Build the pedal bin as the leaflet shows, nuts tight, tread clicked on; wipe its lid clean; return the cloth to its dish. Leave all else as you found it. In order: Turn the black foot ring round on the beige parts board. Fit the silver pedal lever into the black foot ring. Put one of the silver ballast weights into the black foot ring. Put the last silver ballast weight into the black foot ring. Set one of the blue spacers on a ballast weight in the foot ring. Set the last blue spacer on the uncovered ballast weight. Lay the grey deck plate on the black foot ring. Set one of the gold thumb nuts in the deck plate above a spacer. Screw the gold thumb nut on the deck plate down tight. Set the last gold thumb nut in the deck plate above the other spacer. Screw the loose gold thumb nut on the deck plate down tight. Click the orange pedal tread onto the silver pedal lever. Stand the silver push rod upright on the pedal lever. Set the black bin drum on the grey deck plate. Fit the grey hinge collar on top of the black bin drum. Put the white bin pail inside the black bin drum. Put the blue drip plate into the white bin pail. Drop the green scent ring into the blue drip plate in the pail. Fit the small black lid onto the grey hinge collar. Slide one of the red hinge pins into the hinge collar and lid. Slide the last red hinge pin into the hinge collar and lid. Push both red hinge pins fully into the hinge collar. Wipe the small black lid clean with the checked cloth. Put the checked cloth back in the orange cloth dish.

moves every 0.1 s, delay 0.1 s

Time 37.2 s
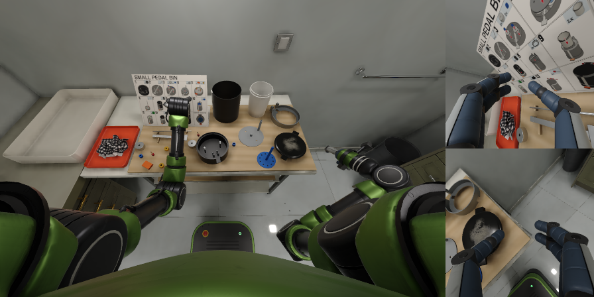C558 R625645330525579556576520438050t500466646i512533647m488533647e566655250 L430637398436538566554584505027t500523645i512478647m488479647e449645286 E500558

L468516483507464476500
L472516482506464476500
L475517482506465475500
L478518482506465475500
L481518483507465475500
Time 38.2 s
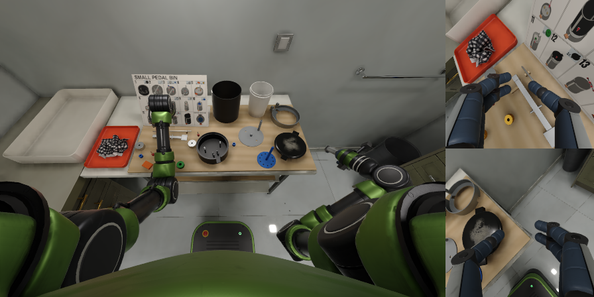C558 R625645330525579556576520438050t500466646i512533647m488533647e566655250 L412652385439578510556534576027t500523645i512478647m488479647e442643290 E500558

L498513492506465475500
L500511494506465475500
L501510496506466475500
L502508497506469477500
L502506498505474481500
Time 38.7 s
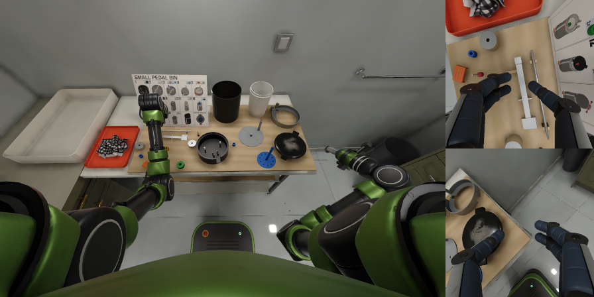C558 R625645330525579556576520438050t500466646i512533647m488533647e566655250 L412658381468594494522513597027t500523645i512478647m488479647e438642291 E500558

L502503498503483487500
hold
hold
hold
hold
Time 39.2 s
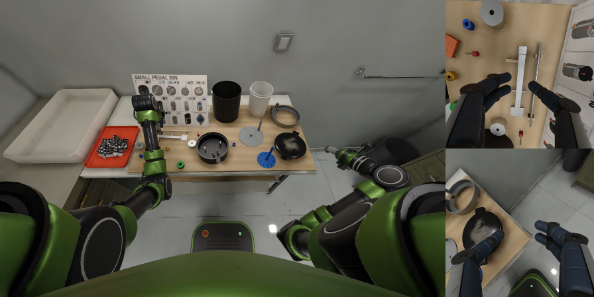C558 R625644330526579556576520438050t500466646i512533647m488533647e566655250 L414659381487599493501507600027t500523645i512478647m488479647e436642292 E500558

hold
L495505499
L490511499
L484519498500499500500
L481525498
L483529498
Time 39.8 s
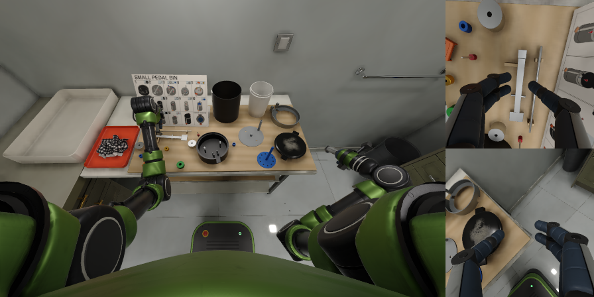C558 R625645330525579556576520438050t500466646i512533647m488533647e566655250 L411663381487599493500507600027t500523645i512478647m488479647e435642291 E500558

L487529499501499500500
L493527499
L497522499
L499515498
hold
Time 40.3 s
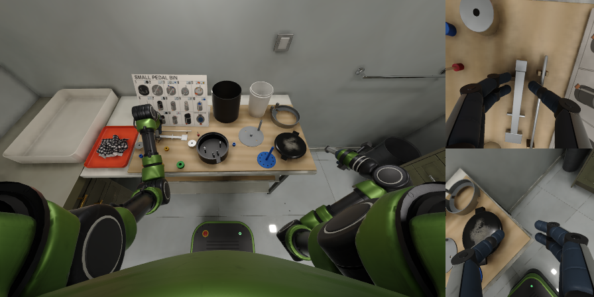C558 R625644330526579556576520438050t500466646i512533647m488533647e566655250 L407674381487599493499507600027t500523645i512478647m488479647e434644287 E500558

hold
hold
hold
Lt500496500i500504501m500505500
Li500504501
Lt500496500m500505500
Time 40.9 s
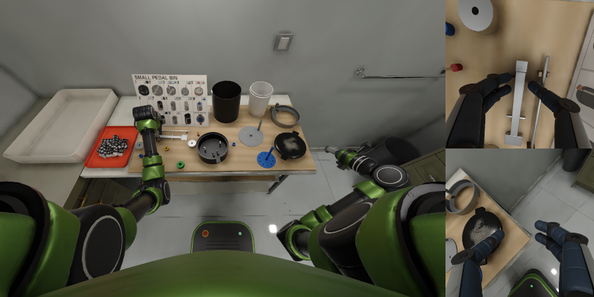C558 R625645330525579556576520438050t500466646i512533647m488533647e565655250 L406674381486599493499507600025t500521645i512478646m488480647e434644288 E500558

Lt500496500i500504500m500505500
Lt500496500i500505500m500505500
Lt500496500m500505500
Lt500496500m500502500
Lt500501500m500500499
Lm500500499
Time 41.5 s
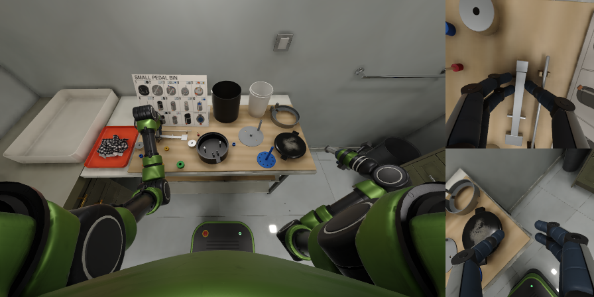C558 R625645330525579556576520438050t500466646i512533647m488533647e565655251 L406674381486599493499507600017t500516646i512479647m488486647e434644288 E500558

Li500502500
Lt500487495i500509497m500510496
Lt500476489i500518494m500519493
Lt500469483i500525490m500525488
R499499499 Lt500473485i500518493m500527487
Lt500475485m500528486
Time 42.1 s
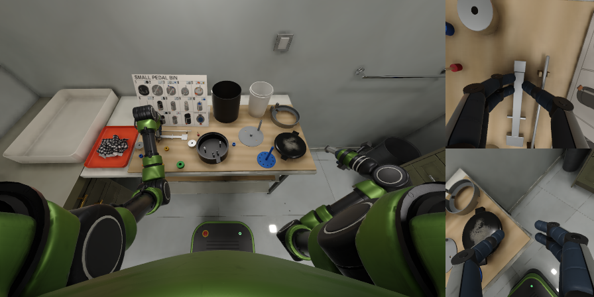C558 R625645330525579556576520438050t500466646i512533647m488533647e566655250 L407674381486599493499507600009t500511643i512485644m488485646e434644287 E500558

Lt500476486
hold
hold
L501496499500500504500
L503489499500500509500t500478488m500529486
L507480499500500516500t500478487m500523489
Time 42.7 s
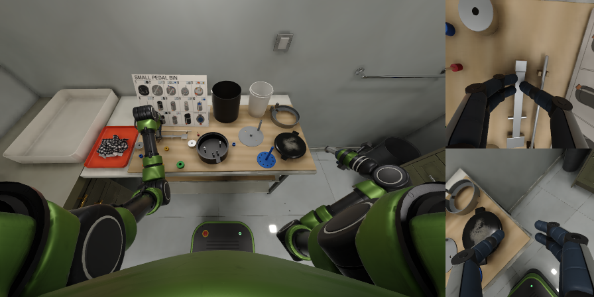C558 R625645330525579556576520438050t500466646i512533647m488533647e566655250 L407674381485599494499506600003t500508642i512489643m488488646e434644287 E500558

L511470500500500521500
L515466499500500524500i500512495
L517465498500500525500t500481490i500508497m500517493
L519466499500500526500t500483491i500507497m500515493
L521468499500500526500t500480489i500509496m500517492
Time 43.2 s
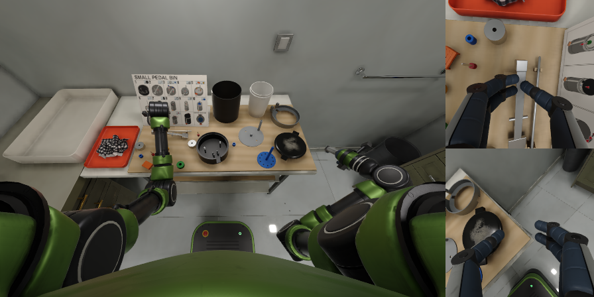C558 R625644330526579556576520438050t500466646i512533647m488533647e566655250 L411663381457590493497506600002t500509643i512491643m488490645e441645287 E500558

L523470499500500526500t500478487i500511495m500520490
L525471499500500526500t500477486i500512495m500521490
L527473499500500526500
L529475499500500526500
L530478499501500526500
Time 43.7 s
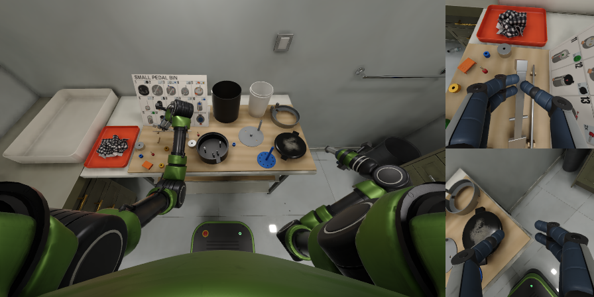C558 R625645330526579556575520438050t500466646i512533647m488533647e566655250 L419651381429570493495505600002t500509643i512491643m488490645e449645288 E500558

L531479499501500525500
L528478499501500522500
L523475499500500518500
L514469499500500512500
L507465499
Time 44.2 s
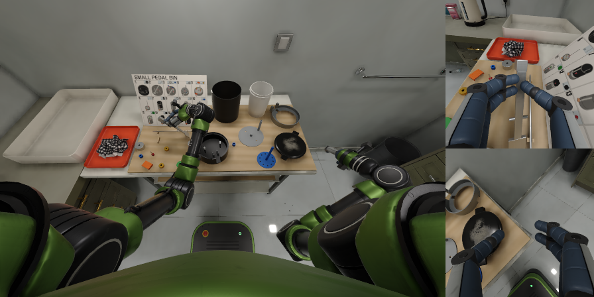C558 R625645330525579556575520438050t500466646i512533647m488533647e565655250 L430642381411545493494503600002t500509643i512491643m488490645e457644288 E500558

L502466499
L500472499
L499482499
hold
hold
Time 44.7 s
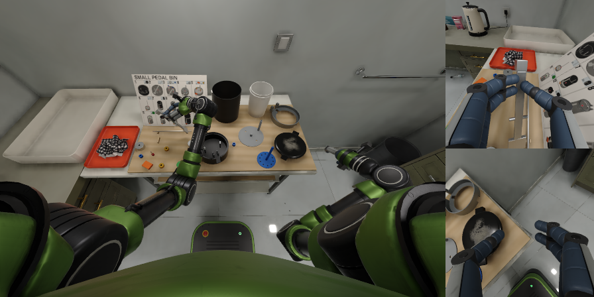C558 R625645330525579556576520438050t500466646i512533647m488533647e565655250 L431631381409542493494503600002t500509643i512491643m488490645e459642291 E500558

hold
hold
L502492497500502500500
L506486495500506500500
L512477491500510499500
L518471487500515499500
